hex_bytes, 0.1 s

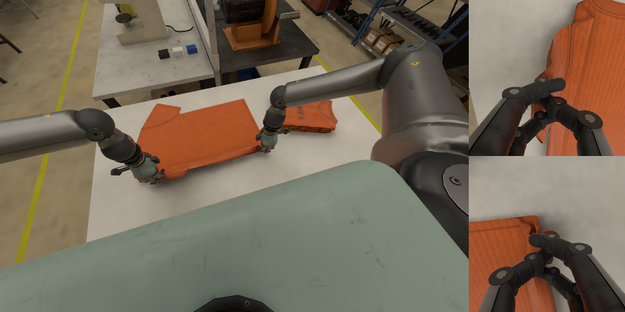R 150 686 388, 0 100 1, 29 1 -96, 0, tips 0 -2 142, 23 -12 140, 0 13 149, -23 -13 140. L -311 599 212, 0 100 1, -29 -1 96, 0, tips 0 -2 140, 23 12 139, 0 -15 149, -23 13 140. Base. Camera 739, 0 90 44, 100 0 0

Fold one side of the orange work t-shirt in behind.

800800800800800800FFF800800800800800800800800800800800800800800800800800800FFF800800800800800800800800800800800800800800800
